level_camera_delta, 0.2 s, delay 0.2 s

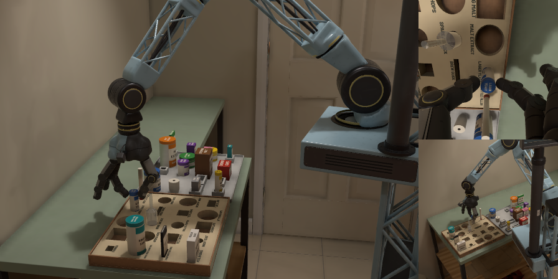R -220 630 1303, 0 100 0, -99 0 17, 26, tips 0 -26 175, 30 95 176, 0 24 178, -30 95 176. Camera 717, 0 34 94, 100 1 0

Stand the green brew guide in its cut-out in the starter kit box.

R504453521500500500505t500498500i500521488m500503500r500521488
